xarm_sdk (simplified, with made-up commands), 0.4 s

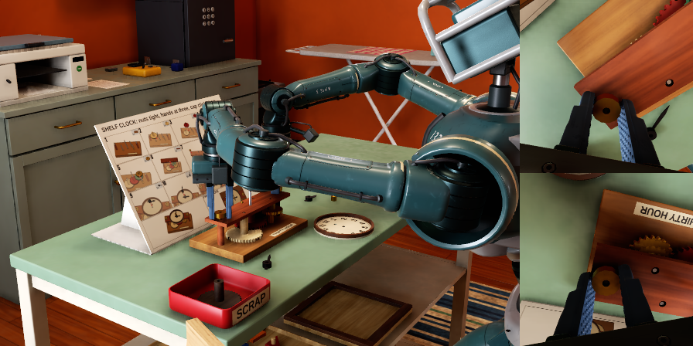R 521 -104 93, 0 0 -100, -30 95 0, 24. L 551 104 93, 0 0 -100, -84 -53 0, 25. Base. Camera -140 1253 604, 44 -85 -30, -89 -46 0
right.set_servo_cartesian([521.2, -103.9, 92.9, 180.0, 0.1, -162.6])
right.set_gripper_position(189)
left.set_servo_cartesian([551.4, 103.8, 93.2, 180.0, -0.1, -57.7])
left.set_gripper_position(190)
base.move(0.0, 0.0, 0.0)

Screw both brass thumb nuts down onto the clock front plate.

right.set_servo_cartesian([519.5, -105.1, 91.8, 180.3, -0.1, -213.2])
right.set_gripper_position(0)
left.set_servo_cartesian([550.5, 103.3, 93.3, 180.0, -0.1, -108.7])
left.set_gripper_position(1)
base.move(0.1, 0.0, 0.0)
